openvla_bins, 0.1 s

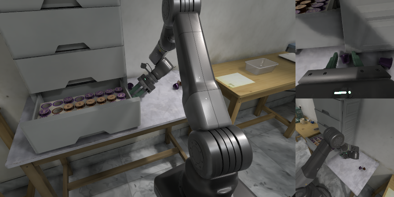R -81 -18 915, -76 65 8, -36 -53 77, 45. Base. Camera 536, -1 -82 -57

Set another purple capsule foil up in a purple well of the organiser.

128 130 130 128 128 128 104 128 128 128
